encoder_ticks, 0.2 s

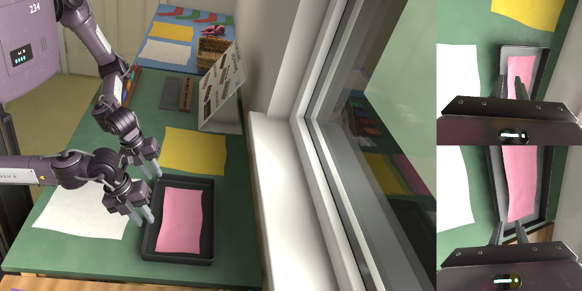R joints -6 3 -14 109 -7 -74 -84, 500 -112 92, 46 13 -88, 84 24 48, 25. L joints 19 24 -66 108 38 -89 -47, 451 62 93, 46 12 -88, 85 23 48, 24. Torso joints 795. Base. Camera 737 -670 846, -11 78 -61, 95 26 16
1984,2085,1886,3293,1972,1204,1093,25,2269,2325,1298,3279,2486,1037,1516,24,795,0,0,2048

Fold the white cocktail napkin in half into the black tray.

1976,2085,1886,3305,1970,1185,1095,28,2261,2327,1301,3288,2485,1028,1515,27,795,0,0,2048
